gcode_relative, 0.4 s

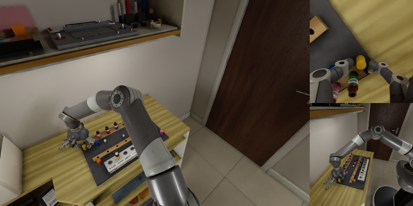R 697 202 41, 4 6 -100, 56 83 7, 35, tips 0 -30 176, 30 125 157, 0 28 178, -30 125 157. Base. Camera 11 109 841, 64 -42 -64, -56 -83 0

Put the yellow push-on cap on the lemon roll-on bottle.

G91 G1 X0.0 Y0.0 Z0.0 A0.0 B0.0 C0.0 S22.2
M100 (thumb) 0.0 7.0 0.1
M100 (middle) 0.0 -7.2 0.1
